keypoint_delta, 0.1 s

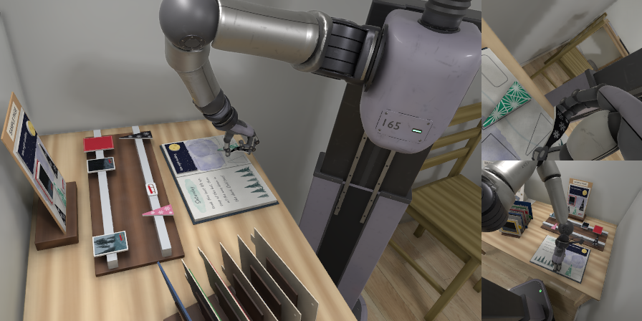R 56 580 796, 1 100 0, 92 -1 40, 45, tips 13 10 105, 20 68 105, 5 68 105, -8 34 55. Base. Camera 623, 7 61 79, 99 -11 0

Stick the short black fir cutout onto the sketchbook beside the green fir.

R501508499503499501495500497t500500500m500500500r500500500
